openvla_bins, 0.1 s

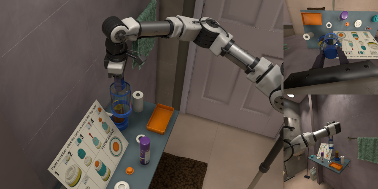R -78 -40 1011, 1 70 72, -13 71 -69, 39. Camera 1037, 0 -70 -72

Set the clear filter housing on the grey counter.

134 142 115 128 138 137 68
